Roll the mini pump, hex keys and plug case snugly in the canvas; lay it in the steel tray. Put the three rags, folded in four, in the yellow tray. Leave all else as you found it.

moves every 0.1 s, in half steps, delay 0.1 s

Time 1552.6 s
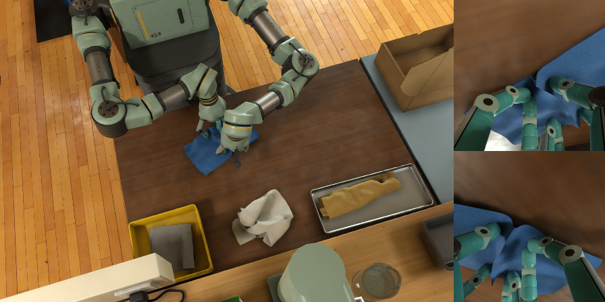C565 R470785402511598483584500555026t500452647i506503646m492504647e403718378 L483785385489598517416500446018t500535647i506496645m492496647e536738426

hold
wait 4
Rt500515500
hold
Rt500513500
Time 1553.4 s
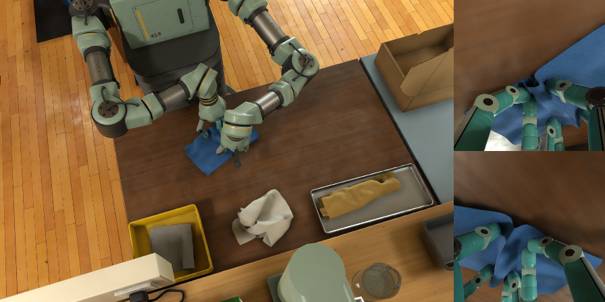C565 R470785402511598483584500555024t500455647i506503646m492504647e403718378 L483785385489598517416500446016t500532647i506496645m492496647e536738426

hold
hold
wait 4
Lt500493503i497503497m506503496
Lt500489501
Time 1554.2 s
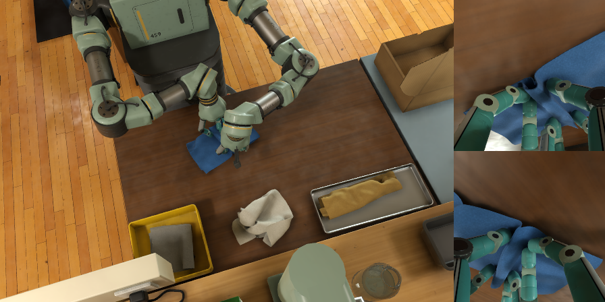C565 R470785402511598483584500554016t500467647i506503646m492504647e403718378 L483785385489598517416500446016t500532647i506496645m492496647e536738426

Lt500487500
Lt500485497
Lt500486497
Lt500486497
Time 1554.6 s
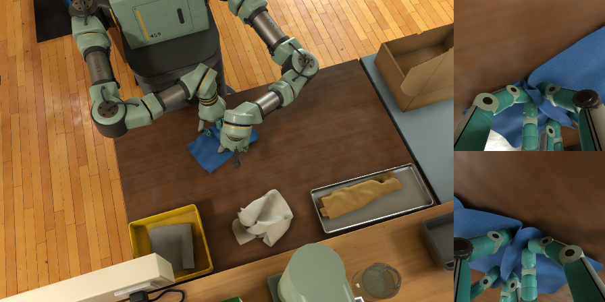C565 R470785402511598483584500554016t500467647i506504646m492504647e403718378 L482785385489598517416500446006t500519647i506497644m494498645e536738426

Lt500485495
Lt500483493
Lt500482492
Lt500482491i496504498
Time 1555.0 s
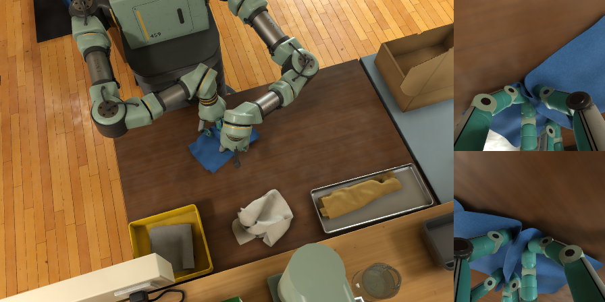C565 R470785402511598483584500555016t500467647i506504646m492504647e403718378 L482785385489598517416500446003t500513647i506494645m494495646e536738426

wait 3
Rt500507503i496498497m506498496 Lt500485492
Rt500511501
Rt500513499
Rt500516496
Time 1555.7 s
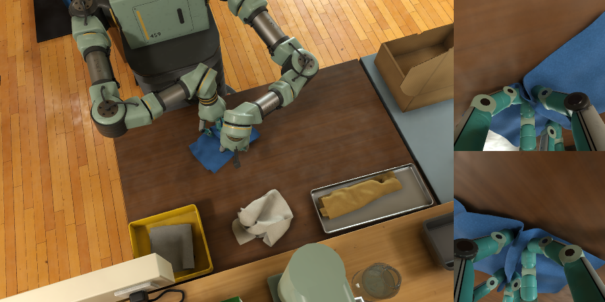C565 R470785401511598483584500554012t500472649i506502645m493503646e403717378 L482785385489598517416500446003t500511647i506493645m494494646e536738426

Rt500516496
Rt500515496
Rt500515495
Rt500516494
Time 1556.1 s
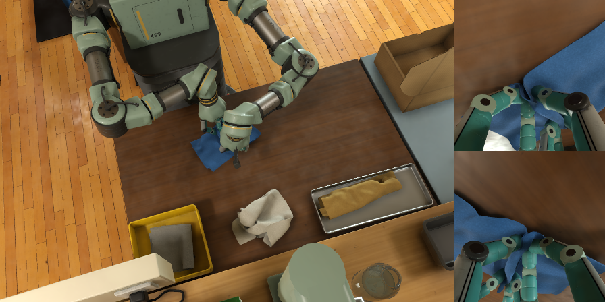C565 R470785401511598483584500554004t500484647i506504645m493504646e403717378 L482785385489598517416500446003t500511647i506493645m494494646e536738426

Rt500516493
Rt500516493m504496497
hold
hold
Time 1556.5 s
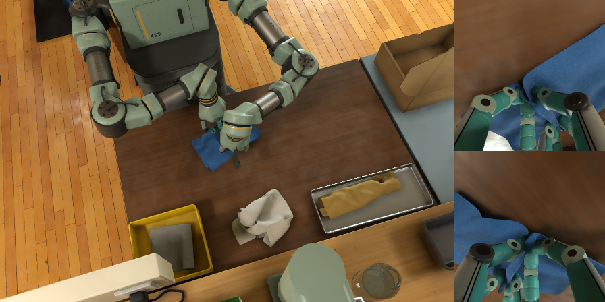C565 R470785401511598483584500554002t500490646i506507646m494507646e403718378 L482785385489598517416500446003t500511647i505493645m494494646e536738426

hold
R499498504 L501498504
R499492504 L501492504
R499486504 L502486502
R500482502 L500480502
R500478502 L498478502
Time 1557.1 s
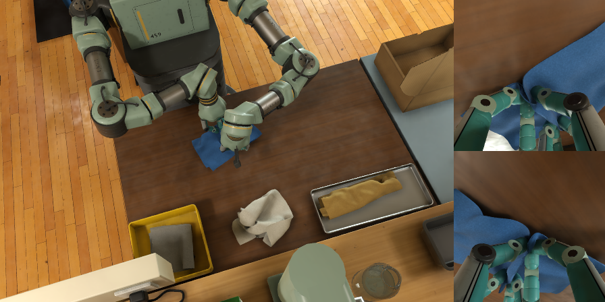C565 R470784401511598483584500554002t500491646i506507646m494507646e403717378 L483784385489598518416500446003t500510647i505492645m494493646e536738426

R498476502 L498476502
R497470504 L498470502
R498462502 L498460502
R498454502 L498452502
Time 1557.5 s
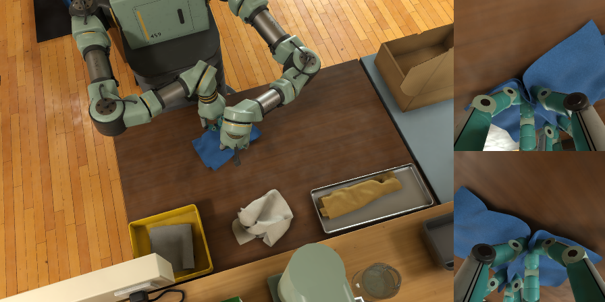C565 R471781402511598483584500555002t500491646i506507646m494507646e403714378 L483781385489598518416500446003t500510647i506492645m494493646e536735426

R498450502 L498450502
R498448502 L498448502
R498448502 L498448502500498500500
R494444499500496500500 L496444499500496500500
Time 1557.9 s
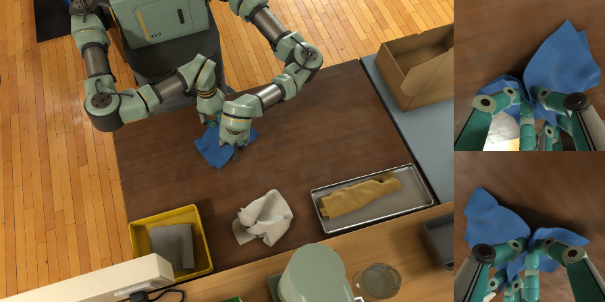C565 R471774401511598483584500555002t500491646i506507646m494507646e403708378 L483774385489598517416500446003t500510647i505492645m494493646e537729425

R491440494500494500500e484464499 L494440497500494500500
R487436492500490500500e478466498 L493434495500490500500
R485434491500490500500e474466498 L493432495500490500500
R485432491500490500500e474466498 L491432494500490500500
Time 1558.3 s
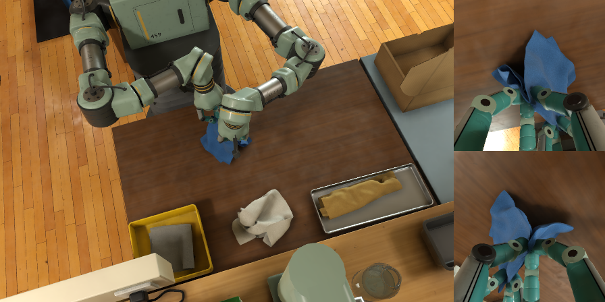C565 R470765400512598484582500557002t500491646i506507646m494507646e401701378 L482765385488598517418500443003t500510647i506492645m494493646e537722424

R484432489500488500500 L491434494500488500500
R479438480500482500500 L488438488500482500500
R473444469500476500500 L485444481500476500500
R466450460500472500500 L482448477500472500500
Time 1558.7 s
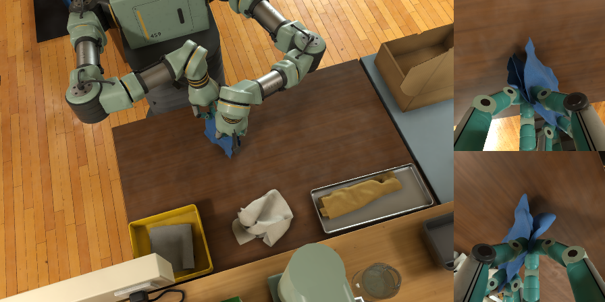C565 R467755398513598485578500563002t500491646i506507646m494507646e397695378 L481755383487598516422500437003t500510647i506492645m494493646e537713423

R463452455500468500500 L480452474500468500500
R463454455500468500500 L478452472500468500500
R463454457500468500500 L478452472500466500500
R463452457498468500500 L480452474500468500500
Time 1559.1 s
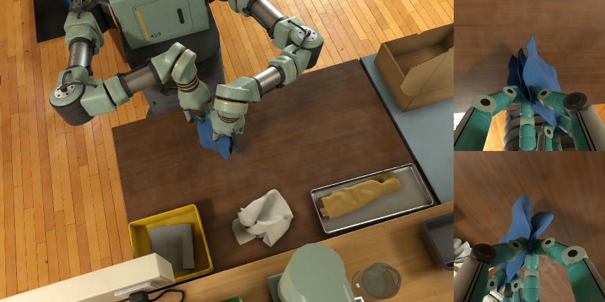C565 R462748391515598487566500575002t500491646i506507646m494507646e388694377 L478748379485598514434500425003t500510646i506492646m494493646e534707421

R465454458498468500500 L482454477500468500500
R473466469 L487466484
R485480483500486500500 L491478490
L497490495498494500500
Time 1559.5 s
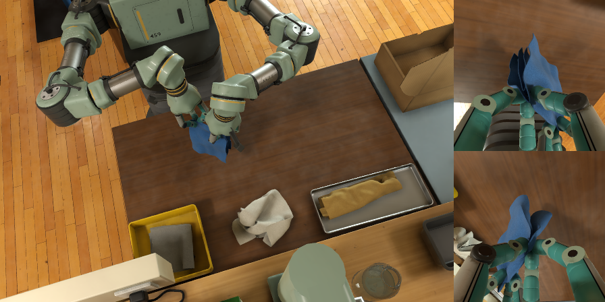C565 R457742385517598489554500584002t500491646i506507646m493507646e380694376 L475742375483598512446501416003t500510646i506492646m494493646e531701419

hold
hold
L500498502500500500500
hold
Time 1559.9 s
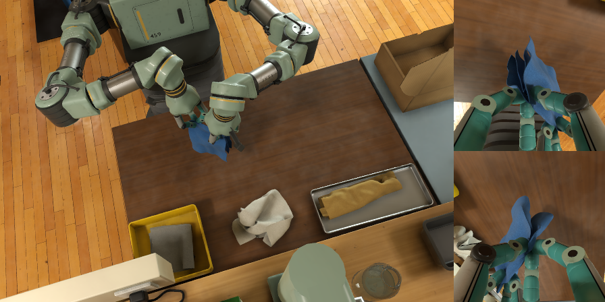C565 R457742385517598490553500585002t500491646i506507646m493507646e379695376 L475741374483598511447500415003t500510646i506492646m494493646e531700419

hold
hold
hold
hold
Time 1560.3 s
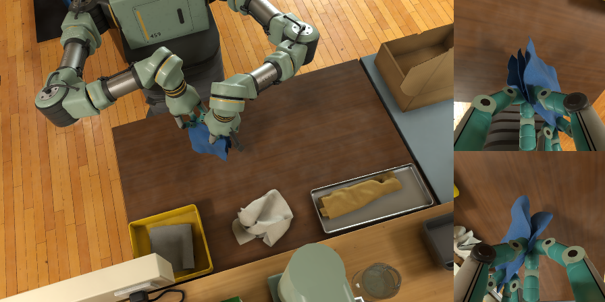C565 R457742385517598490553500585002t500491646i506507646m493507646e379695376 L475742374483598511447500415003t500510646i506492646m494493646e531700419

hold
hold
hold
hold
